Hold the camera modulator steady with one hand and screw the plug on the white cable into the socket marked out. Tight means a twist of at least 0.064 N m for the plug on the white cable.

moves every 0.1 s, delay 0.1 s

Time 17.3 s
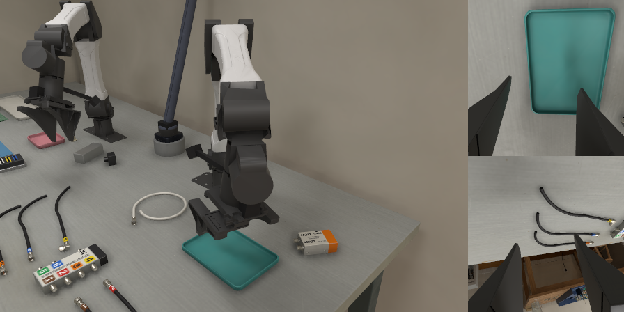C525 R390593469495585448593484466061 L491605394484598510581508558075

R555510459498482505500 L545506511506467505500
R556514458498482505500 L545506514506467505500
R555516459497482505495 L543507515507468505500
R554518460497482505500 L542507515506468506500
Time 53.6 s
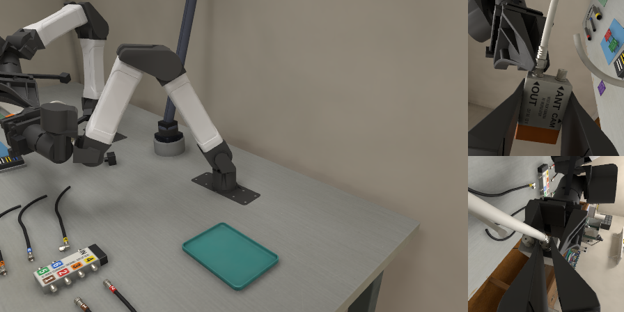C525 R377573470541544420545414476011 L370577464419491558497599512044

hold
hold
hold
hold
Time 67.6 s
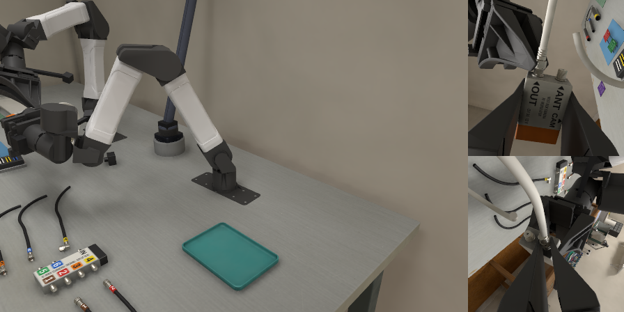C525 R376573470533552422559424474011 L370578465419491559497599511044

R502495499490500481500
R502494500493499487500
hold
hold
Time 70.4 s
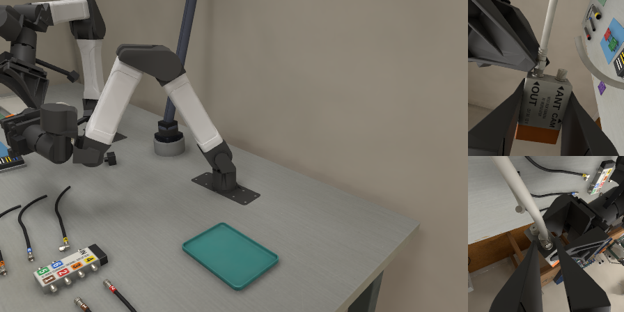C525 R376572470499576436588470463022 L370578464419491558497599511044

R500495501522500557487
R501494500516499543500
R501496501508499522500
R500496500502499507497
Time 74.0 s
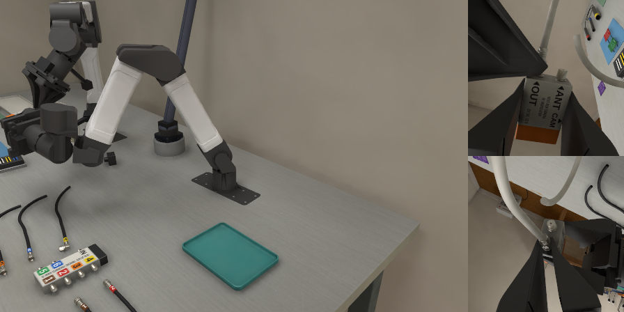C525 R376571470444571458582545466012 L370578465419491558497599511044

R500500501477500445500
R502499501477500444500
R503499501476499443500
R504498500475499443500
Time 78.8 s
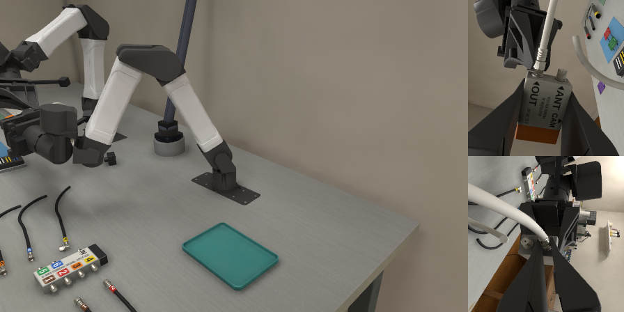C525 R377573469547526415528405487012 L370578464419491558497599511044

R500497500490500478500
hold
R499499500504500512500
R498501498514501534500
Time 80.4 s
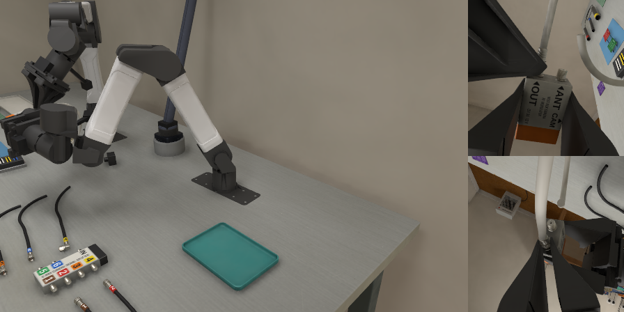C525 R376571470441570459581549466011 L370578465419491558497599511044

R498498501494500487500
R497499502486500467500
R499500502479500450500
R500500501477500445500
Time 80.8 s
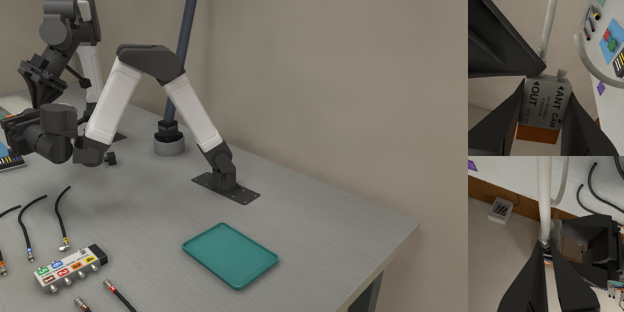C525 R376571470455576453588530463011 L370578465419491558497599511044

R502500501477500444500
R503499500477500444500
R503499499476500443500
R503497498475500443500
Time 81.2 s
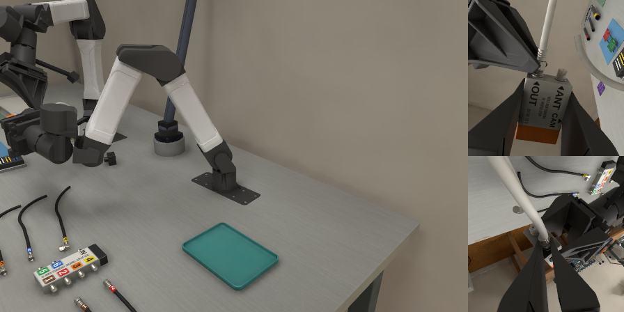C525 R376573470513570430580451465011 L370578465419491558497599511044

R501496500481500457500
R500495502490500479500
hold
R500496502498500499500
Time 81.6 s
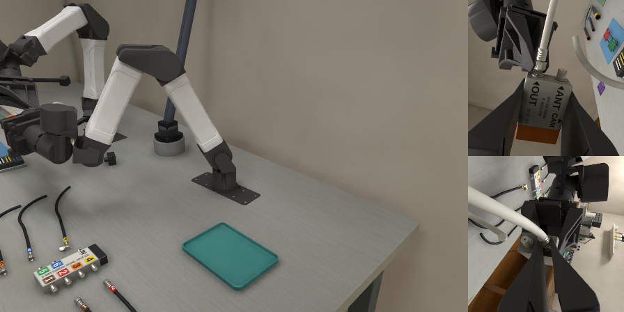C525 R377573470544536417539410482011 L370578465419491558497599511044

hold
hold
R501496500495500492500
R501496499491500481500
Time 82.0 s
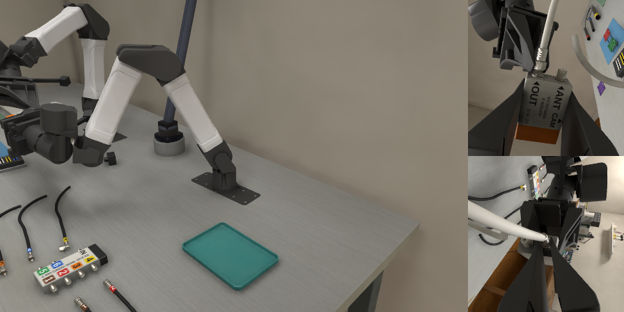C525 R376573470544535417539410482010 L370578465419491558497599511044

R501496498487500472500
R500497498486500470500
R500497500489500477500
R500498502495500488500
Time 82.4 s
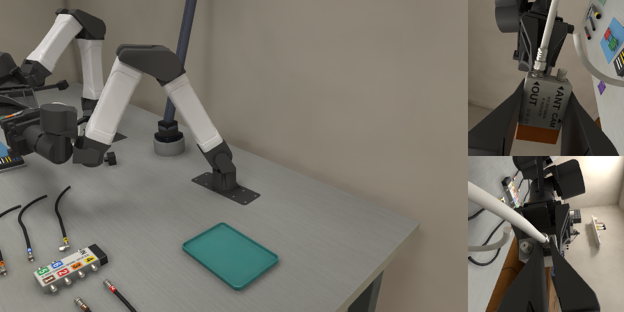C525 R377572469550508414508400495011 L370578464419491558497599511044

hold
hold
hold
R499502501500500499511
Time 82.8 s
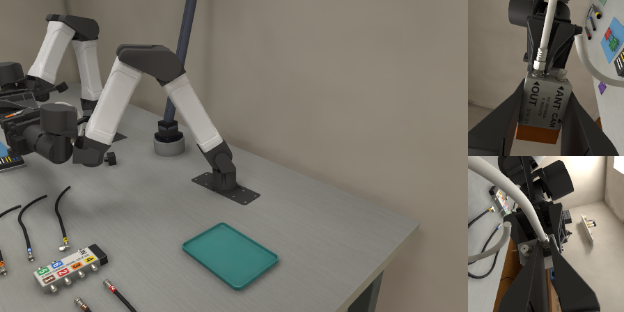C525 R377572469550499414498400500010 L370578464419491558496599511044

R499502500502500503500
R499500497509500521500
R499496498516500541500
R498494501520500554500
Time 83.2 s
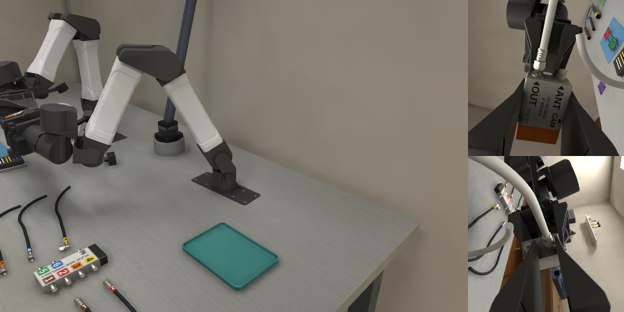C525 R377574469551509414507400494021 L370578464419491558497599511044

R499498504523499559500
R498499505524498559500
R499497505524498558500
R498497503524499558500
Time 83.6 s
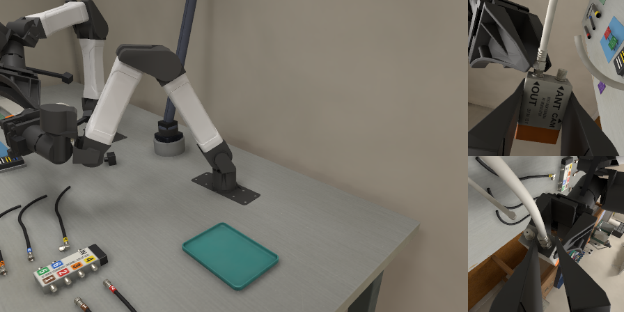C525 R376573469523563426572438469021 L370578464419491558497599511044

R498496502523500558500
R499496502522500558500
R501494501521499555487
R502494500514498536500
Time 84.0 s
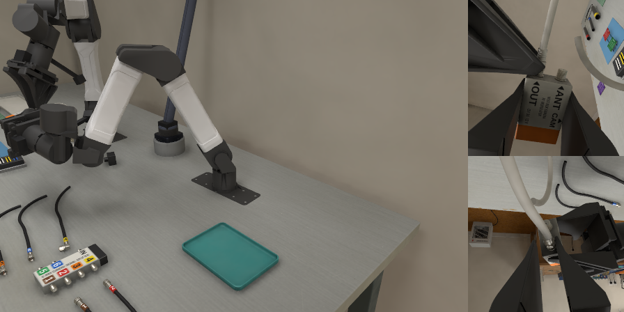C525 R375572470463579451591518462021 L370578464419491558497599511044

R502495499506499516500
R500495500500500504497
R500496499499500501500
R497497500497500495497
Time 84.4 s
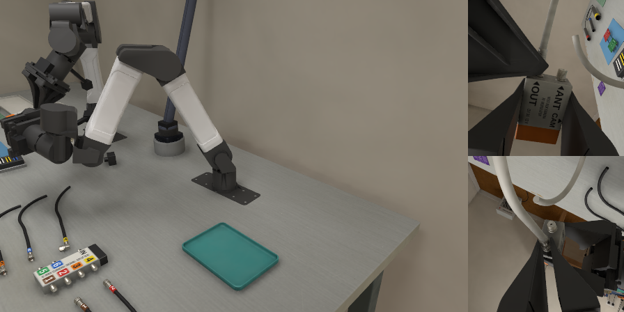C525 R376571470441570459581549467011 L370578465419491558496599511044

R498497500494500489497
R499497500491500483497
R499497500491500482497
R498497500491500482497
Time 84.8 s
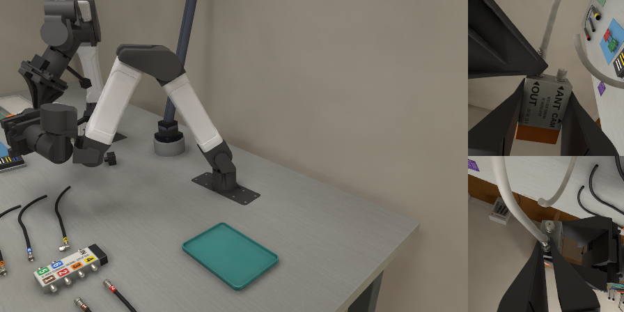C525 R376572470450575456586537464011 L370578465419491558496599511044

R498497500490500479497
R499498500485501467497
R500499500480501453497
R501500499476500445500
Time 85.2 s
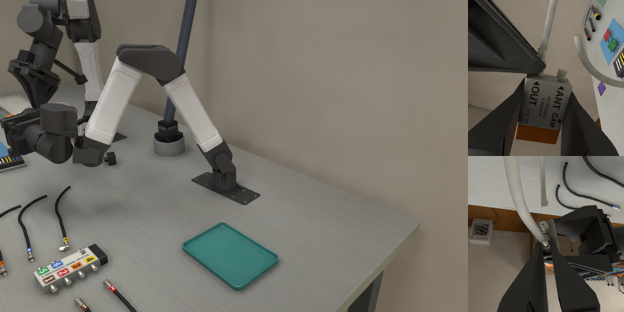C525 R376572470475580446592503461011 L370578465419491558496599511044

R501499499477500446500
R500498500482500458497
R499497499486501471500
R498497499490502479500
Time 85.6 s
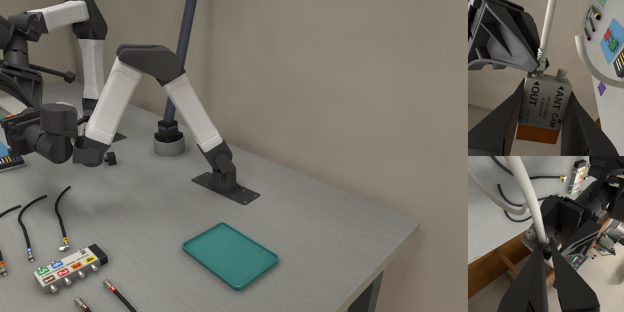C525 R377573470527561426569434471011 L370578465419491558497599511044

R499497499490501481500
R499496499490501481500
R499496498490501480497
R499496498489501476500
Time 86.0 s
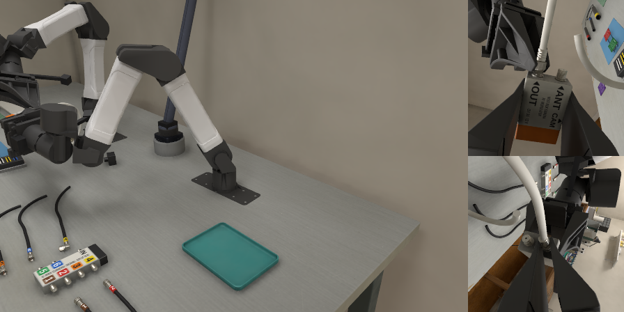C525 R377573470541543419548415479011 L370578465419491558497599511044

R499496497487501472500
R498497497486501470500
R498498498488501472511
R498499500492501481500
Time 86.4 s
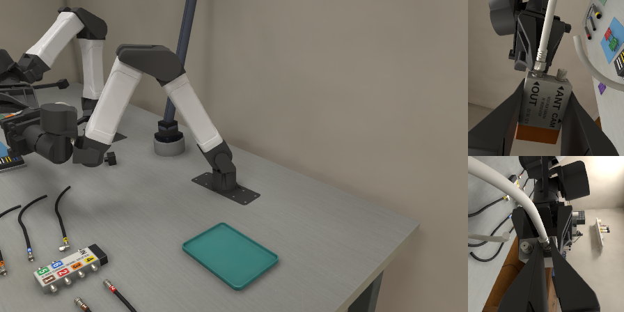C525 R377573469550513415514401493011 L370578464419491558497599511044

R499500501
hold
R498503500502501503500
R497503498509501520500
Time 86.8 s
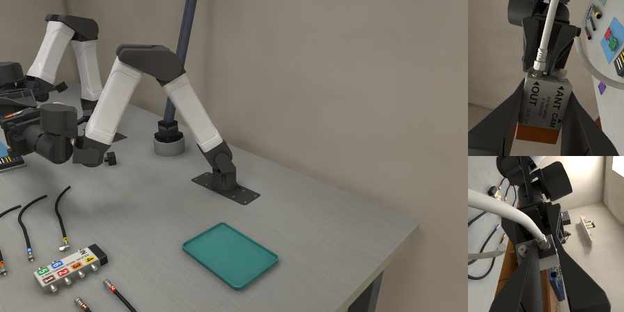C525 R377571469551498414498400501022 L370578464419491558497599511044

R498498498516501541500
R498494500521500555500
R499497503523499559500
R499499505524499560500
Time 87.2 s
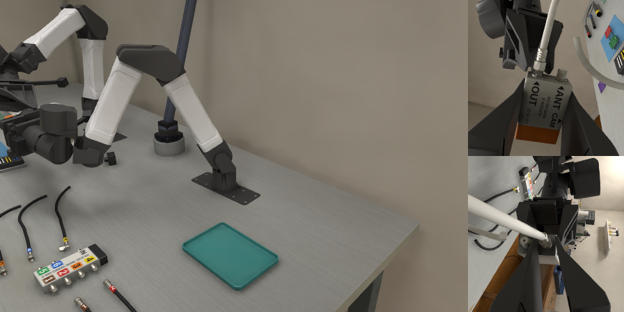C525 R376573468543537417540410481022 L370578464418491557497599511044

R497497505524499559500
R497495504524499558500
R498495503523500558500
R500495502522499558500
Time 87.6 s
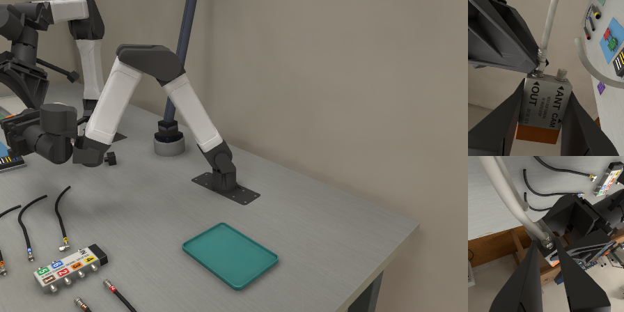C525 R376572470495578438589476462022 L370578464419491558497599511044

R501494501521499554487
R502494500513499536500
R501495500506499517500
R500495500500499504496
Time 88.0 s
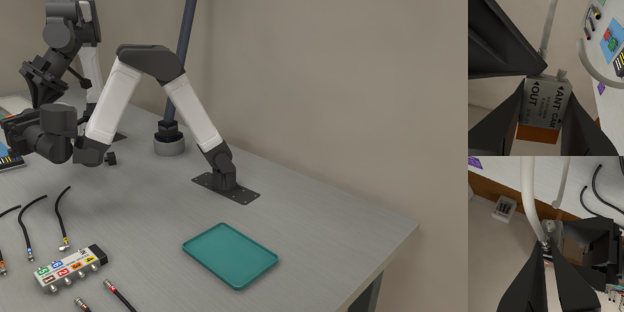C525 R376572470442571459582547466011 L370578465419491558497599511044

R499496500499500501500
R497497500497500495500
R498497500494500488500
R498497500492500483500
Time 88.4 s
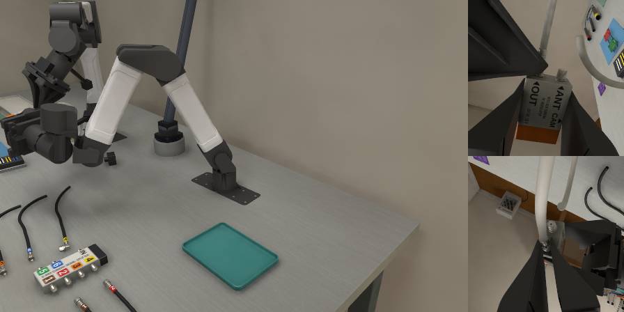C525 R376571471442571459582547467010 L370578465419491558496599511044

R498497500491500482500
R498497500491501482500
R498498500490501480500
R498499500485501467500
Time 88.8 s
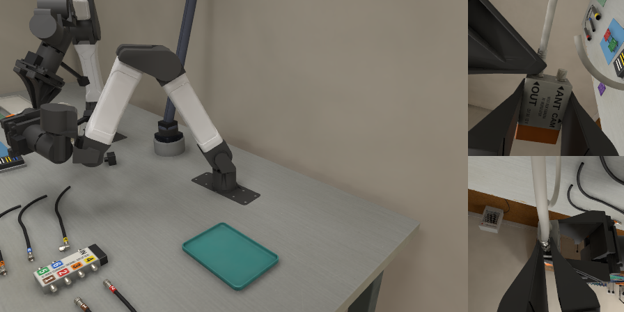C525 R376572470460578452590524463010 L370578465419491558496599511044

R499500500480501453500
R501501499477500445500
R502500499477500446500
R501498500481500458500
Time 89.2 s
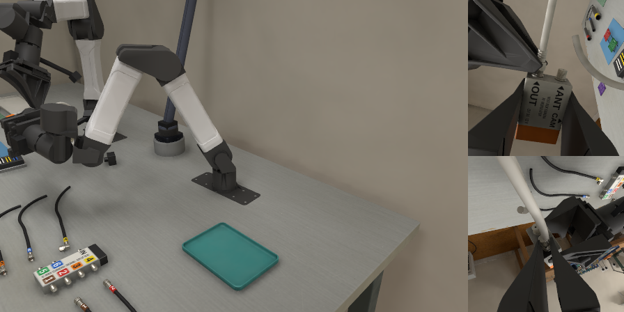C525 R376573470504575434586463464010 L370578465419491558496599511044

R500498500487501471500
R499497499490501479500
R500497499491501481500
R501497499490501480500
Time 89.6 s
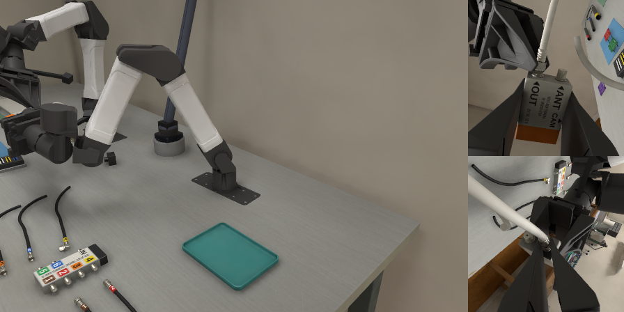C525 R376573470534552422559423475010 L370578465419491558496599511044

R501497499491501481500
R500497500494500487500
R500497500
hold
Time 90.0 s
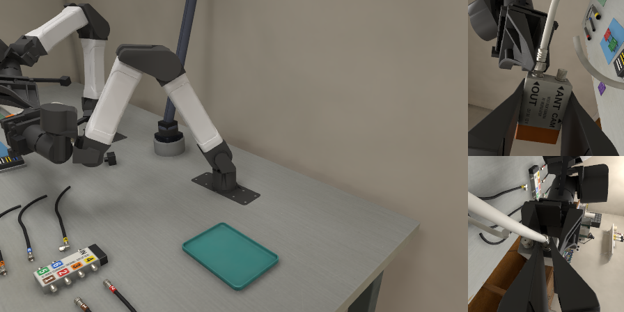C525 R377573470544535417540410482010 L370578465419491558496599511044

hold
R500497498494500487500
R500497497489501475500
R500497497487500469500
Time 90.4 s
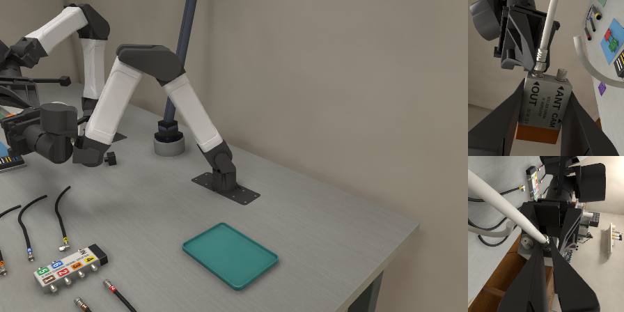C525 R377573470545531416534407484010 L370578464419491558496599511044

R499498499488500472500
R499499500492500481500
hold
R499501501
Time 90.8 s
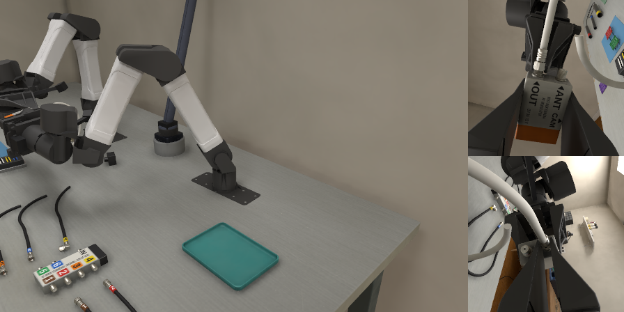C525 R377572469551500414500400500010 L370578464419491557496599511044

hold
R499502501500501499511
hold
R498502500501501501500
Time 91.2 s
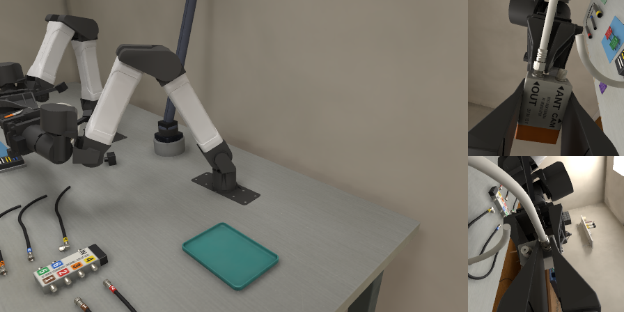C525 R377572469551499414498400500021 L370578464419491558496599511044

R497501497508501517500
R498497496515501538500
R498493500519500553500
R498498504523500559500
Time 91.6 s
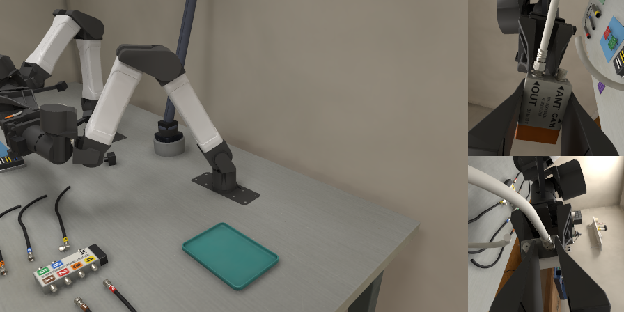C525 R377573468549519415519402490021 L370578464419491557497599511044

R497500505524499560500
R497497505524499559500
R497496503523500558500
R498496503523500558500
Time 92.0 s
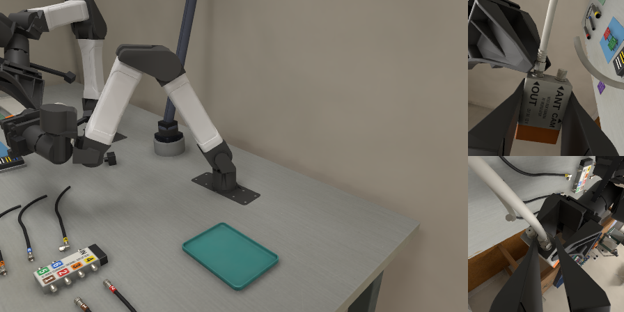C525 R376573469513571431581452466021 L370578464419491558497599511044

R499496502523499558500
R500495500522499556487
R502494499515499541500
R500495500507499521500
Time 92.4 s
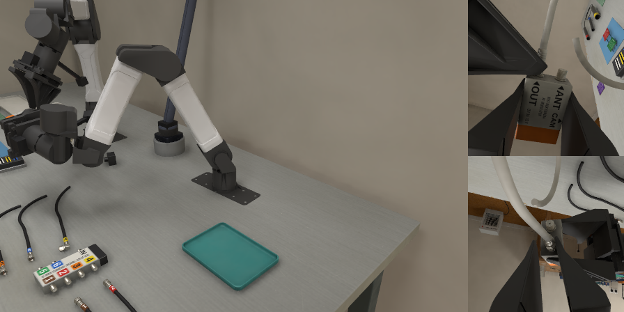C525 R376572470453576455587533464015 L370578464419491558497599511044

hold
R500496499499500500497
R499497500493500485497
R498498500484501465497
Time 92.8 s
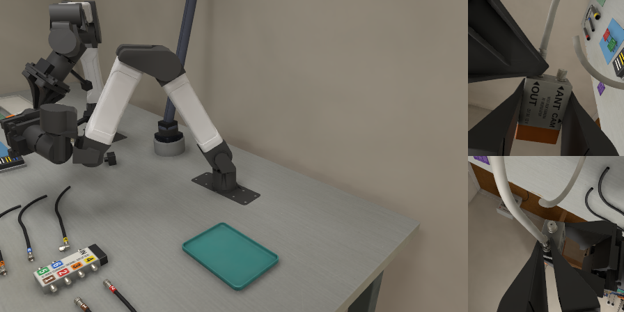C525 R376572470441570459581549467011 L370578465419491558497599511044

R499499500477501448497
R501499500476500444497
R502499499476500444497
R502499499475500443497
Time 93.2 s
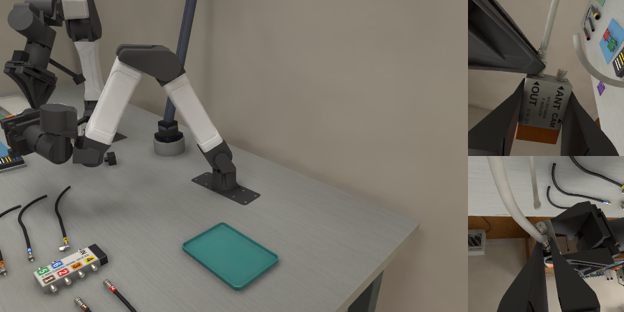C525 R376573470486580442591488461011 L370578465419491558497599511044

R503498498474500442497
R502496497475501444497
R500495498478501452497
R499495499482501461500
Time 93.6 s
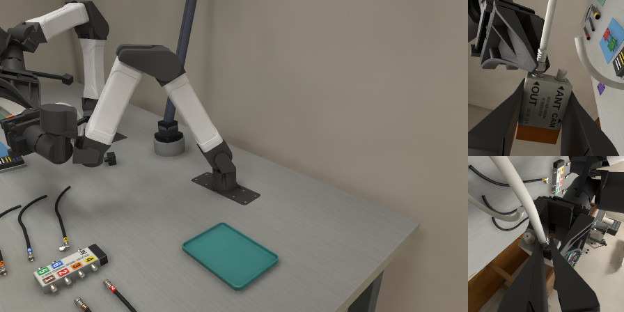C525 R377573469538547420552418477011 L370578464419491558497599511044

R498496499485501468500
R499497498487500470500
R499497500491500479497
hold
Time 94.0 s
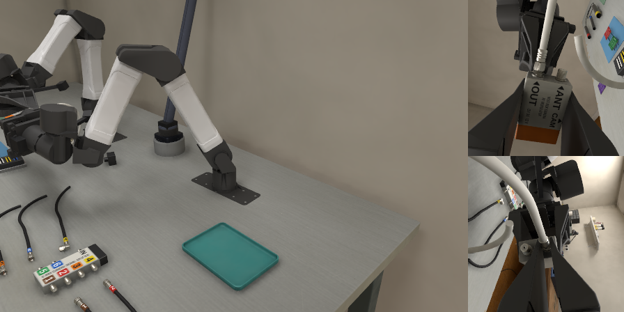C525 R377572469550507414506400496011 L370578464419491557497599511044

R499500501499501497500
hold
hold
R499502500500500499511
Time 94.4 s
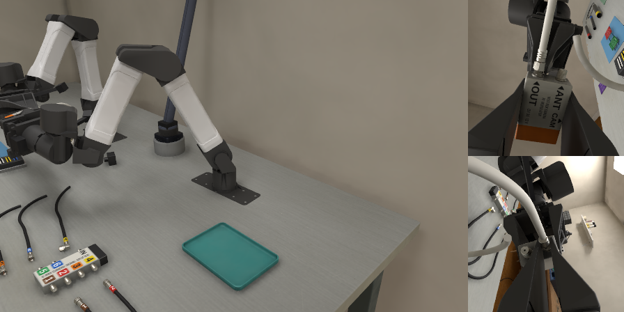C525 R377572469551499414498400500011 L370578464419491558496599511044

R499502500502500503500
R497501497509501521500
R497496497516501541500
R497494500520500555500
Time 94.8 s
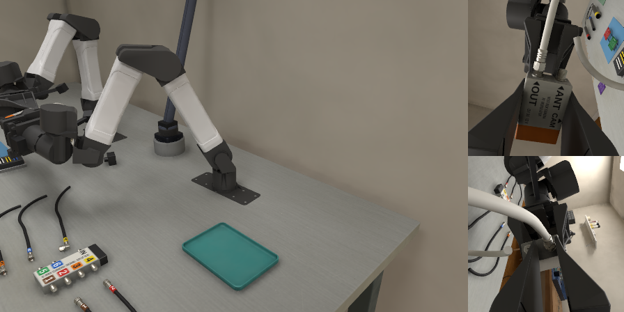C525 R377574468551508414507400495021 L370578464419491558497599511044

R498497504523499560500
R497498505524499560500
R496497505524499559500
R497497503524500559500
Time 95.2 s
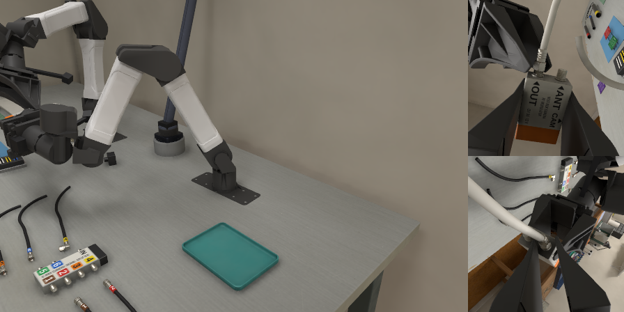C525 R376573469523563426572438469022 L370578464419491558497599511044

R498497503523500558500
R499496502522499557500
R501494501521499555487
R502494500514499537500
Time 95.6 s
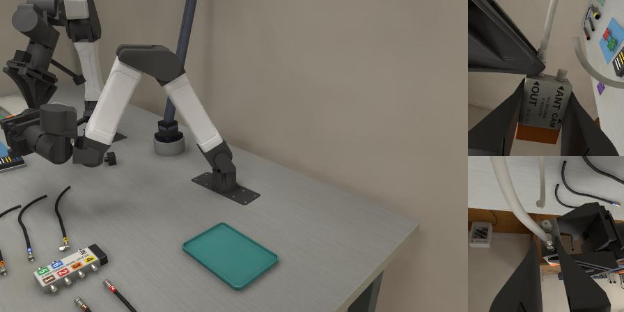C525 R375572470464579450591517462022 L370578464419491558497599511044

R499495502506499518500
R500496501500500504496
R500497500499500499500
R497498501492501481500
